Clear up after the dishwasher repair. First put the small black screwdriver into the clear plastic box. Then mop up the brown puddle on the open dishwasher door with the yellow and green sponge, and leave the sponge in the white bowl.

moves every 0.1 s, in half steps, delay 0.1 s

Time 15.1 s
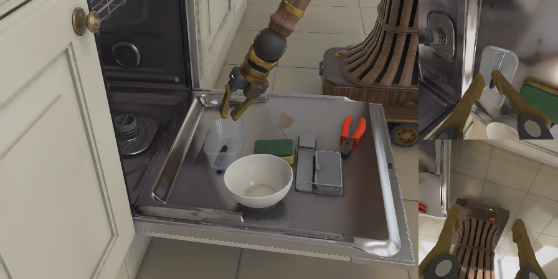C535 R552589616500600500520500598100e589504676 L504647491455589509587541527015e574535496

hold
L512496495504492500540
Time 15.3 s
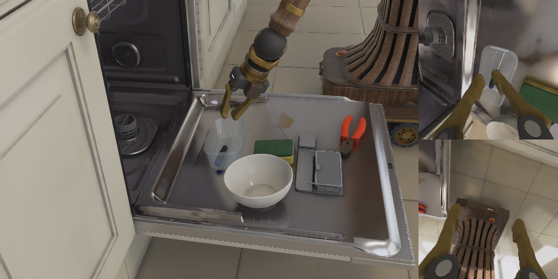C535 R552589616500600500520500598100e589504676 L505647491456589509587541527015e574535495

L521496491507484499540
L534494484512476500540
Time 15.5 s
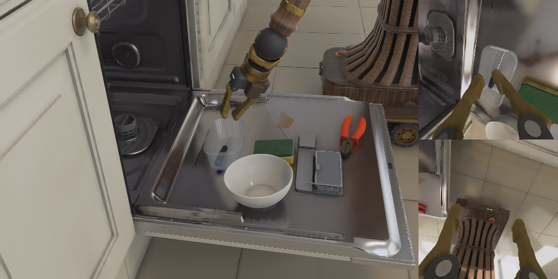C535 R552589616500600500520500598100e589504676 L505647491456589509587540530023e574535495

L539494483514470499540
L545494477519466499524
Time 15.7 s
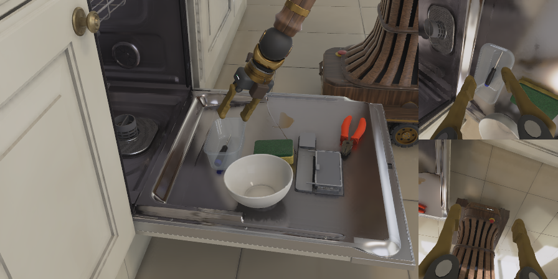C535 R552589616500600500520500598100e589504676 L508646490455589509584539538062e575534493

L544494479520464497500
L545496477520464497500
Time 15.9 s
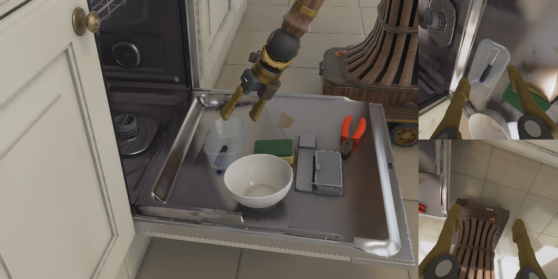C535 R552589616500600500520500598100e589504676 L512646488454589509579536549076e578533489

L544498479519464499500
L547500478519462499500
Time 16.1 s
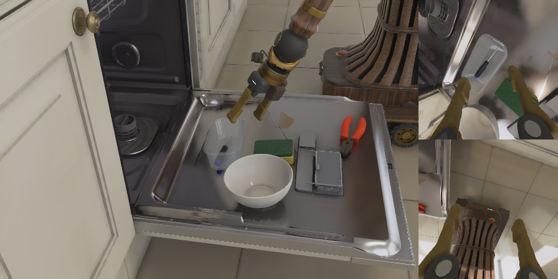C535 R552589616500600500520500598100e589504676 L515646486454588509573532560076e582532485

L546504480517462498500
L545506481520464497500
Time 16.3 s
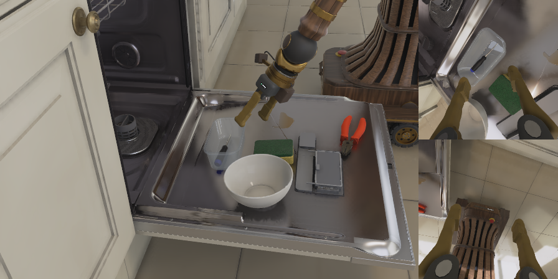C535 R552589616500600500520500598100e589504676 L519646484453588509565528570076e586532481

L545508481520464497500
L545510481520464497500
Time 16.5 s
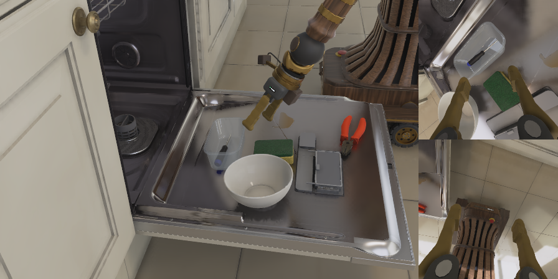C535 R552589616500600500520500598100e589504676 L523647482453588509557523579076e589533477

L542512482519464499500
L542516482519464499500
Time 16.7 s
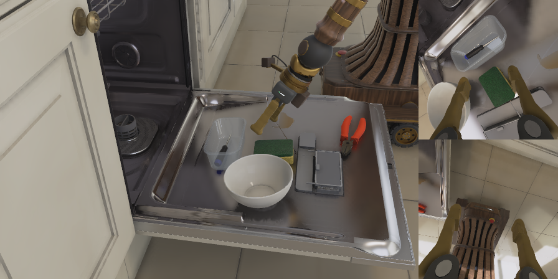C535 R552589616500600500520500598100e589504676 L526647480453588509547517586076e593534475

L543520485520464497500
L542520487518466496500
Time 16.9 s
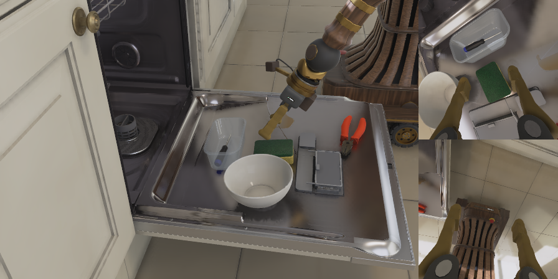C535 R552589616500600500520500598100e589504676 L530649478452587508537512592076e598536472

L541520488517468498500
L535518490513474498500
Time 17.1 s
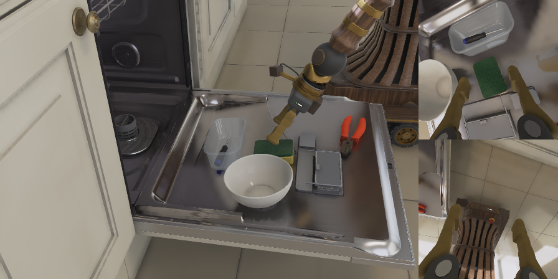C535 R552589616500600500520500598100e589504676 L533651476452588508527506596076e601537470

L526514494510480499500
L514508499
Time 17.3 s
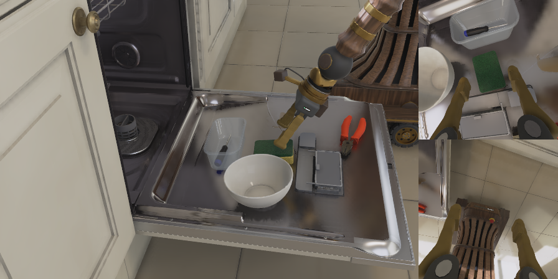C535 R552589616500600500520500598100e589504676 L536652475452588508519502598076e604539469

hold
hold
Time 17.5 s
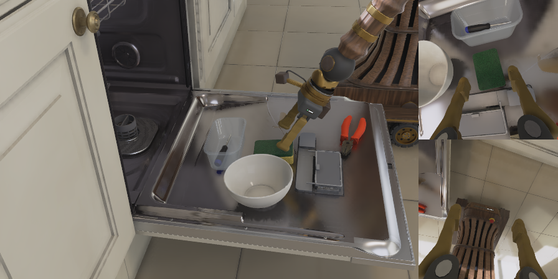C535 R552589616500600500520500598100e589504676 L536653475452588508516500599076e605540469

hold
hold
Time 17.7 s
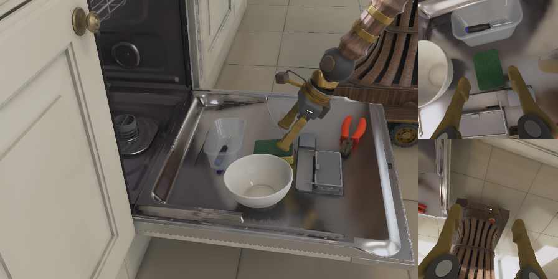C535 R552589616500600500520500598100e589504676 L536653475452587508516500599076e605540469

hold
L506502506
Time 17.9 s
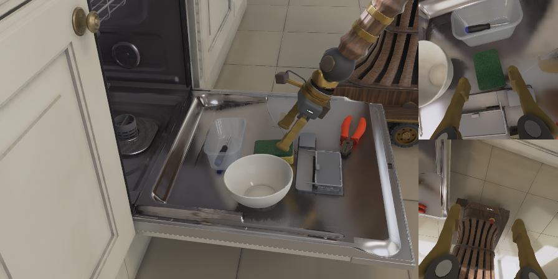C535 R552589616500600500520500598100e589504676 L536653475452588508516500599076e605540469

hold
L506502506
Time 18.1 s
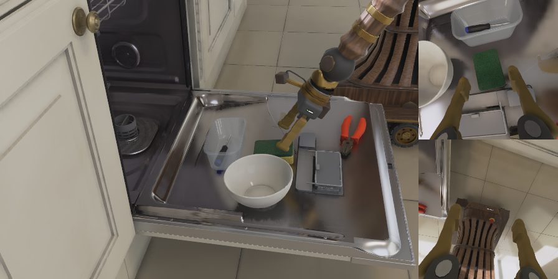C535 R552589616500600500520500598100e589504676 L536653475452588508516500599076e605540469

hold
hold
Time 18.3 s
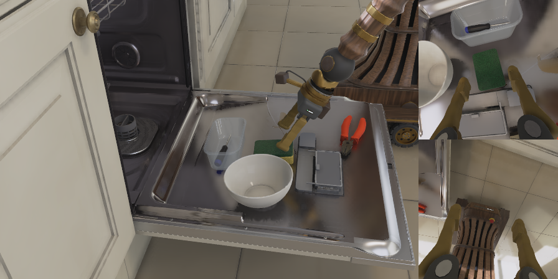C535 R552589616500600500520500598100e589504676 L536653475452588508516500599076e605540469

L499514506502498501500
L491526509501498503500
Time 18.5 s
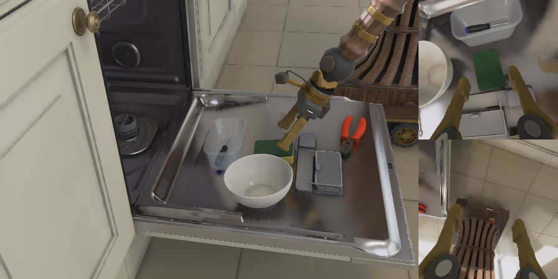C535 R552589616500600500520500598100e589504676 L536653475452588508516500599076e605540469

L483538509
L483540509
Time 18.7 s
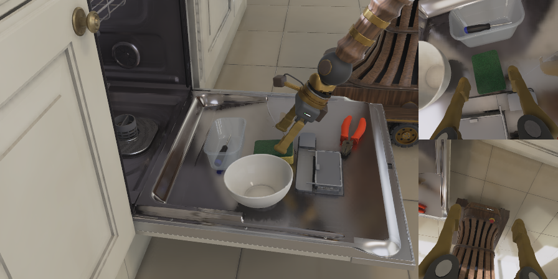C535 R552589616500600500520500598100e589504676 L535656475452587508515500599076e604542470

L484534507
L490528506
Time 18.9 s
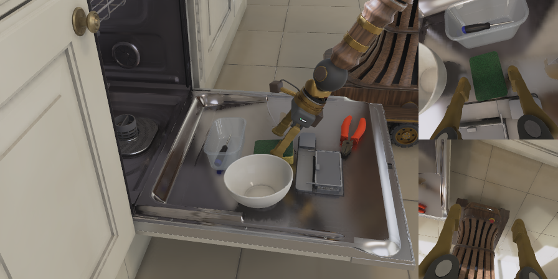C535 R552589616500600500520500598100e589504676 L533660476451587508515500599076e601546472

L495516504
hold
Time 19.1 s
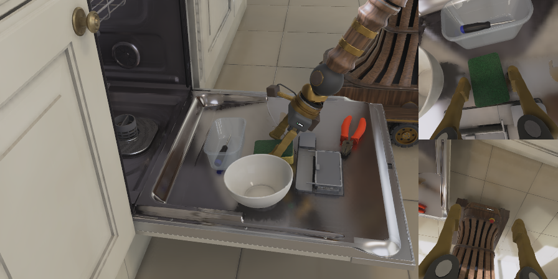C535 R552589616500600500520500598100e589503676 L531662476451587508515500599076e599548475

hold
hold
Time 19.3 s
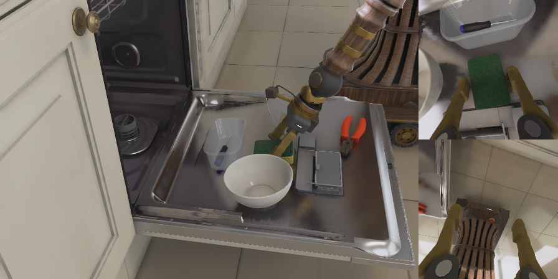C535 R552589616500600500520500598100e589503676 L531663476451587508515500599076e598549476

L507500504500498500474
hold
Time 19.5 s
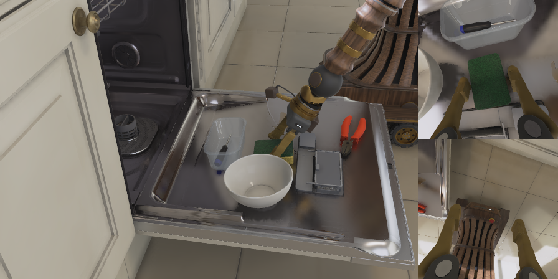C535 R552589616500600500520500598100e589504676 L531663476451587507515500599076e598549476

hold
hold
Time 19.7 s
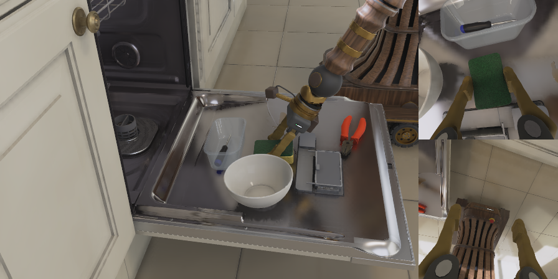C535 R552589616500600500520500598100e589504676 L531663476451587507514500599052e598549476

hold
L506492506500492500500
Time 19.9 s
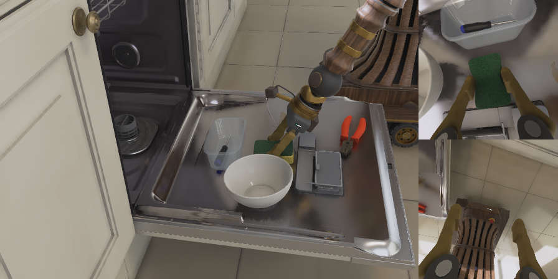C535 R552589616500600500520500598100e589504676 L531663476451587507514500599050e598549475

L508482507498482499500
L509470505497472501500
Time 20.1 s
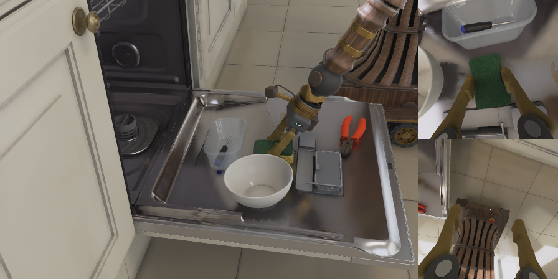C535 R552589616500600500520500598100e589504676 L531662476451587506512500599050e599549475

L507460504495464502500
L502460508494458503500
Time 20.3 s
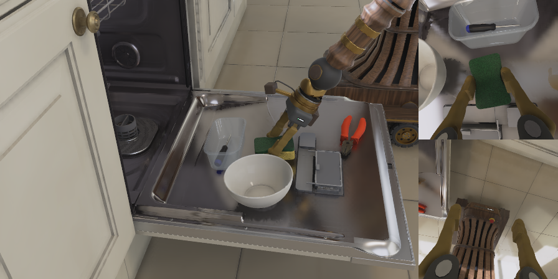C535 R552589616500600500520500598100e589504676 L531659476451587500502501600051e603550473

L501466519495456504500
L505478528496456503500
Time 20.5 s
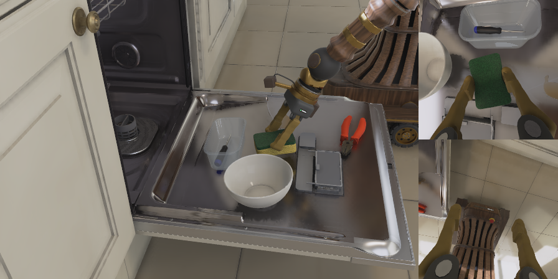C535 R552589616500600500520500598100e589504676 L531656477451587492489503599054e607549470

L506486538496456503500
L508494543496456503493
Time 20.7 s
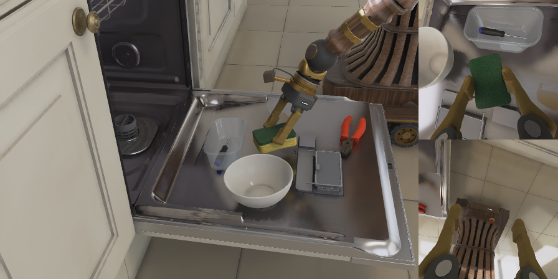C535 R552589616500600500520500598100e589504676 L531654480452586484475504597054e607550470

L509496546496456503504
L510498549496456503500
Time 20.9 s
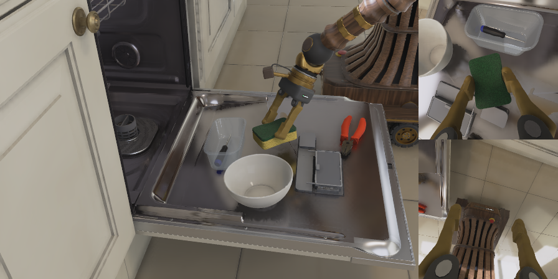C535 R552589616500600500520500598100e589504676 L532653484454586476462505592054e607551471

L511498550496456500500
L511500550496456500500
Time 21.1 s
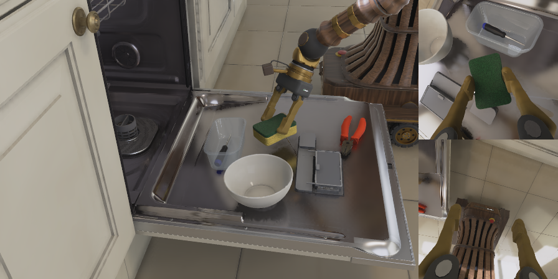C535 R552589616500600500520500598100e589504676 L533653488458585469449506586054e605554473

L510498549496456500500
L511500550496456503510
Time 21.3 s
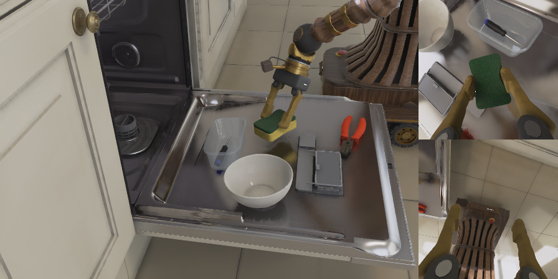C535 R552589616500600500520500598100e589504676 L533653493462585463438507578049e602557476

L511500550496456503500
L510500549495458502490
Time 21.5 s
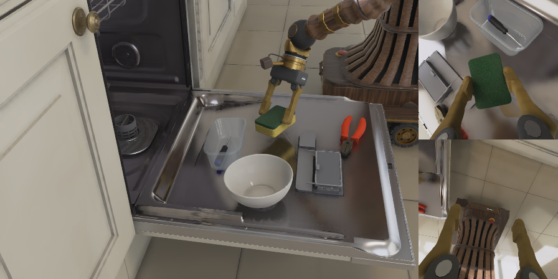C535 R552589616500600500520500598100e589503676 L534654497468584457427507568059e600560480

L510498549496458500500
L511498550496456500500
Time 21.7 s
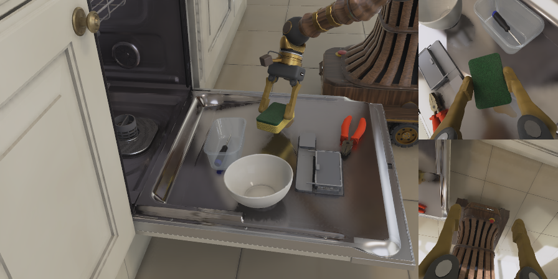C535 R552589616500600500520500598100e589503676 L535654502473583451419508558054e597564484

L511498550496456500500
L511498550496458503500
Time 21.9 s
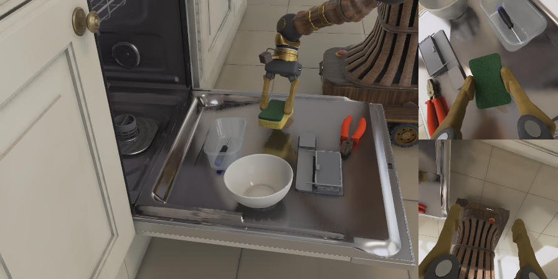C535 R552589616500600500520500598100e589503676 L536654506481583447412509546050e595567489

L511498547496460503500
L511498538497468501500
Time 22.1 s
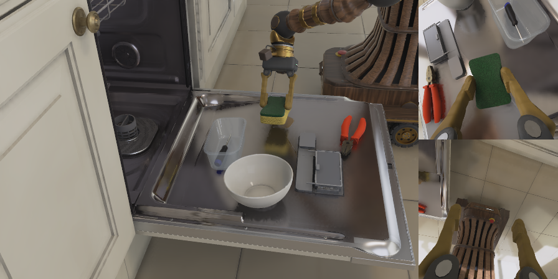C535 R552589616500600500520500598100e589503676 L537654511487582444406508534050e592570494

L508498527497476501500
L506498515
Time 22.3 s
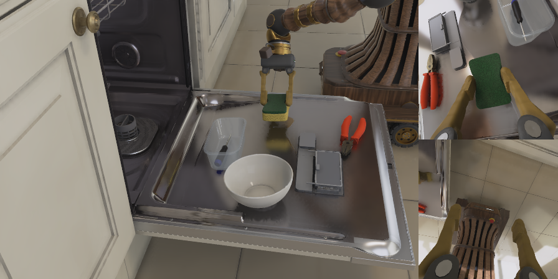C535 R552589616500600500520500598100e589503676 L538654514493581442403509524050e590572498

hold
hold
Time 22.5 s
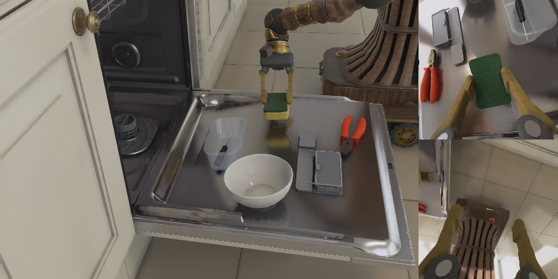C535 R552589616500600500520500598100e589503676 L538654516495581442402508520050e589573500

hold
hold
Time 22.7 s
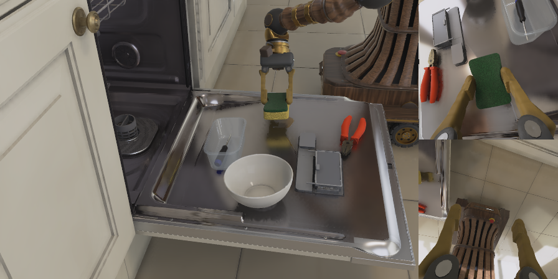C535 R552589616500600500520500598100e589504676 L538654516495581442402508520050e589573500

hold
L501498498
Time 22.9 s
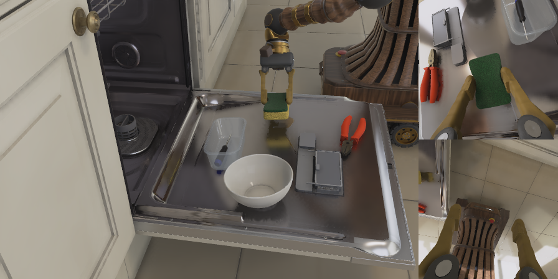C535 R552589616500600500520500598100e589504676 L538654516495581442402508520050e589573500

hold
hold
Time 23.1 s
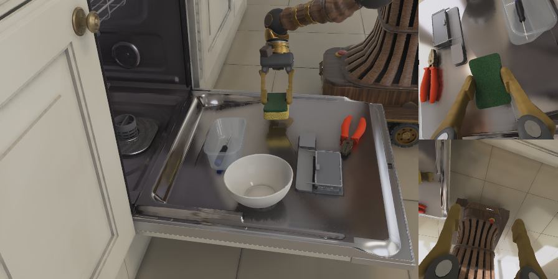C535 R552589616500600500520500598100e589504676 L538654516495581442402508520050e589573500

L504542497501500498500
L505580498
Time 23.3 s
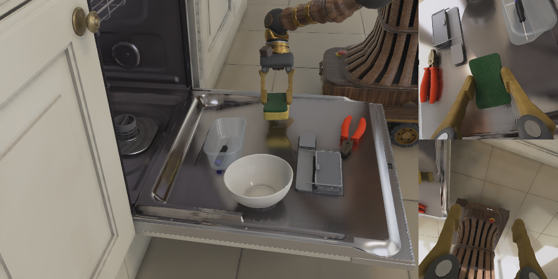C535 R552589616500600500520500598100e589504676 L538654516495581442402508520050e589573500

L507576499
hold
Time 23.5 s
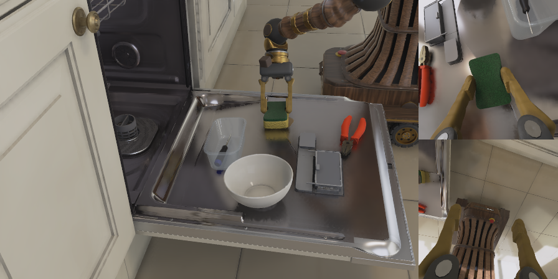C535 R552589616500600500520500598100e589504676 L538663515496581442402509520050e589575504

hold
hold
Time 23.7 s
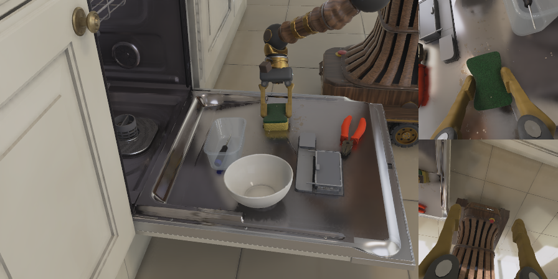C535 R552589616500600500520500598100e589503676 L538665515496581442402509520050e589577506

hold
hold
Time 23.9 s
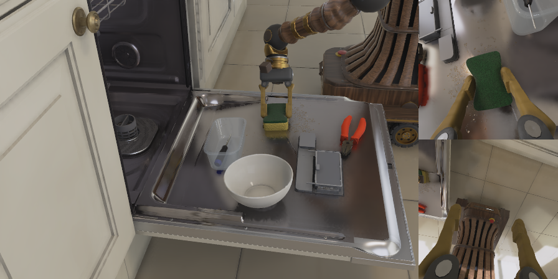C535 R552589616500600500520500598100e589503676 L538665515496581442402509520050e589577506

hold
hold
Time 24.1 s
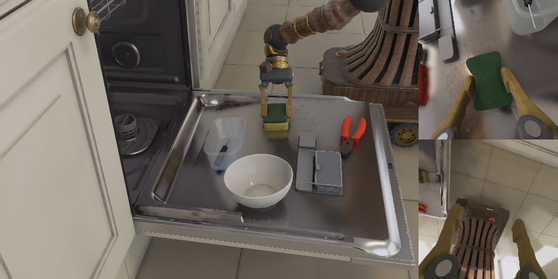C535 R552589616500600500520500598100e589504676 L538665515495581442402509520050e589577506

hold
hold
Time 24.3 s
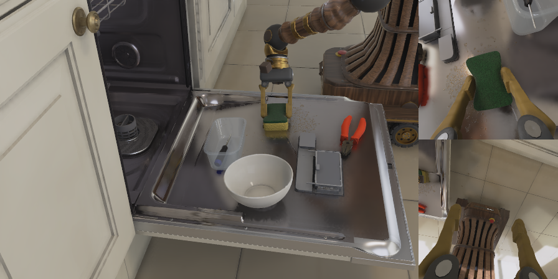C535 R552589616500600500520500598100e589504676 L538665515495581442402509520050e589577506

hold
hold
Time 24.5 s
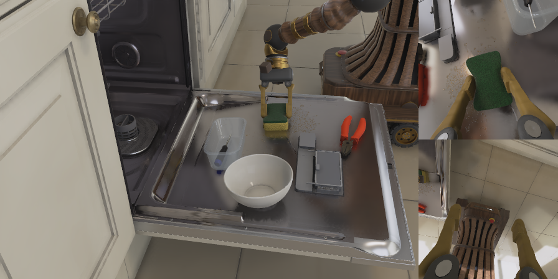C535 R552589616500600500520500598100e589504676 L538665515495581442402509520050e589577506

hold
hold
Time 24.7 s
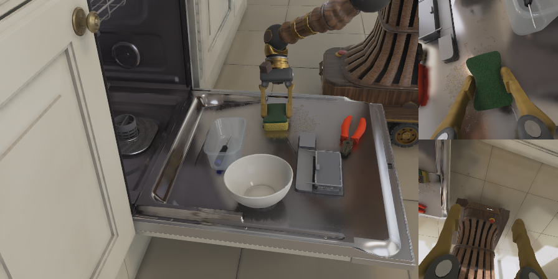C535 R552589616500600500520500598100e589504676 L538665515495581442402509520050e589577506

hold
hold
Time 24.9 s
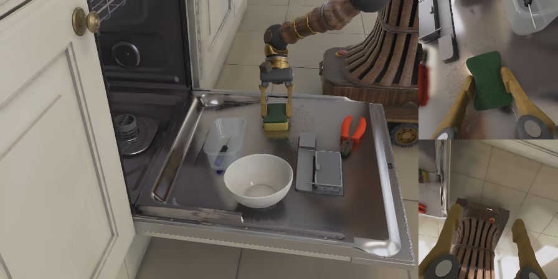C535 R552589616500600500520500598100e589504676 L538665515495581442402509520050e589577506

hold
hold
